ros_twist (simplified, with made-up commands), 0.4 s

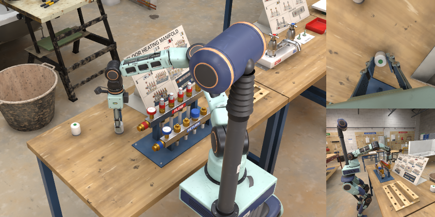R 594 39 44, -1 0 -100, 72 -70 -1, 39. Base. Camera -567 875 1253, 57 -54 -62, -69 -72 0

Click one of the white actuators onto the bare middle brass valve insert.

twist: {linear: {x: -0.001, y: -0.001, z: 0.010}, angular: {x: 0.00, y: 0.00, z: 0.00}}
gripper: {position: 0.029}
cmd_vel: {linear: {x: 0.000, y: 0.000}, angular: {z: 0.000}}
